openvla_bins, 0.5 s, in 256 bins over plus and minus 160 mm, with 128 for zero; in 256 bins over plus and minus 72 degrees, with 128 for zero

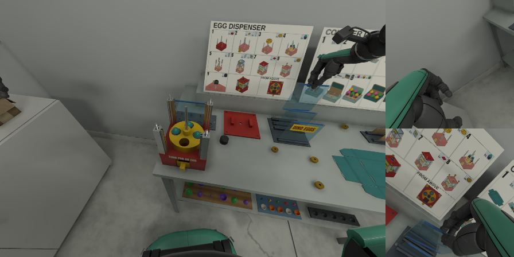R 440 -161 500, -3 66 75, 12 -74 66, 0, tips 15 40 124, 25 51 126, 7 53 125, -10 42 56, -22 41 51. L -482 -68 328, -1 66 75, -15 74 -66, 24, tips 15 -20 124, 15 -74 125, 6 -44 74, -10 -40 66, -22 -39 60. Base. Head -6 41. Camera 1295, 1 -66 -75

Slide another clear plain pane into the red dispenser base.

59 119 93 128 112 109 0 128 128 128 128 128 128 128 128 128 128 128 128 128 128 128 128 128 128 128 128 128 64 128 128 128 128 128 128 128 128 128 128 128 128 128 128 128 128 128 128 128 128
